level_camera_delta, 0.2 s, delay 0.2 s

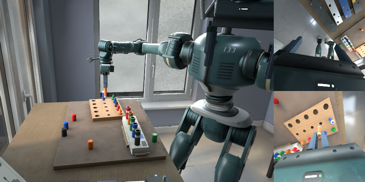R -155 359 1086, -1 100 0, -7 0 100, 13. L 206 85 417, 0 100 0, -71 0 70, 110. Base. Camera 509, 1 34 94, 100 -4 0

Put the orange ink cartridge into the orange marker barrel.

R548461420500500500496 L500500500
